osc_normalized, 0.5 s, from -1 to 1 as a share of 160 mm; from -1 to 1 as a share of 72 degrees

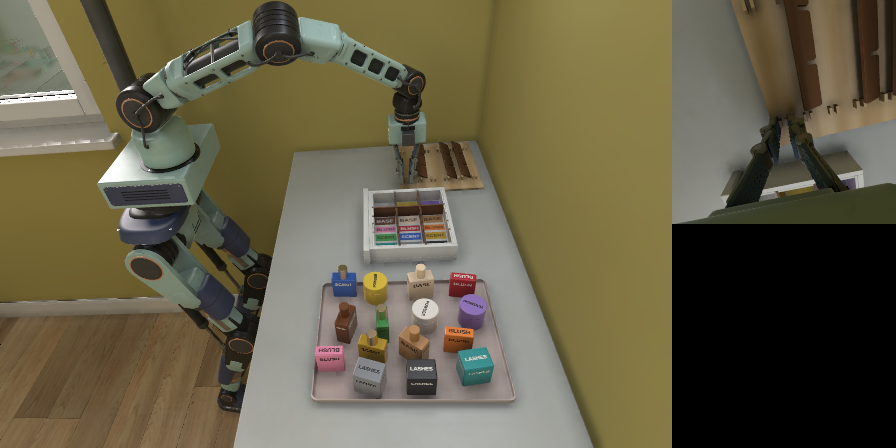R 629 108 850, 0 0 -100, 100 1 0, 14. Base. Camera 548 -939 1589, -10 75 -65, 99 4 -10

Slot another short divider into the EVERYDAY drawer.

[-0.001, 0.000, 0.000, 0.000, 0.003, 0.001, 0.66, 0.000, 0.000, 0.000]
